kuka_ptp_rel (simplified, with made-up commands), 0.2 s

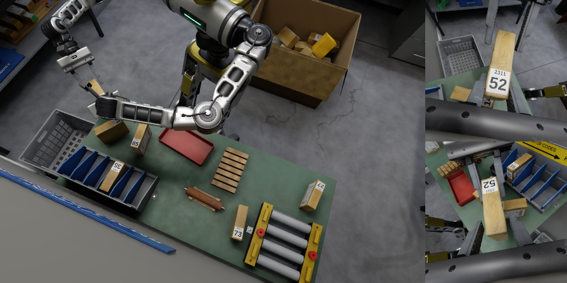R joints 53 59 -47 101 -73 70 -47, 467 -179 223, 15 71 -69, 98 -20 0, 47. L joints 80 13 -81 71 -68 63 -51, 484 -103 208, -14 -67 -73, -98 20 0, 33. Torso joints 441. Base. Camera 608 490 987, -32 -23 -92, -66 75 4

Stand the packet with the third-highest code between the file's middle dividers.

R: PTP_REL {A1 1.47, A2 3.93, A3 2.81, A4 -0.64, A5 4.52, A6 4.18, A7 -1.71}
L: PTP_REL {A1 0.02, A2 0.15, A3 0.07, A4 0.03, A5 0.07, A6 0.11, A7 -0.09}
L: GRIP(28.2)
